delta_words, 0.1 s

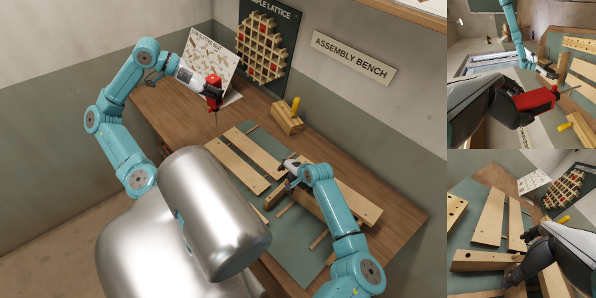R 238 841 550, -6 100 3, -19 -4 98, 93, tips 15 -7 125, 24 101 126, 7 101 126. L -34 508 677, 60 62 51, -65 0 76, 36, tips 16 -21 124, 24 -72 126, 6 -71 125. Base. Camera 959, 0 77 64, 100 0 0

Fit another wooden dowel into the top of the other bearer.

R up 11 open 1t500500500i500500500m500500500 L up 1 close 15t504464487i498520494m499518493 B500500500
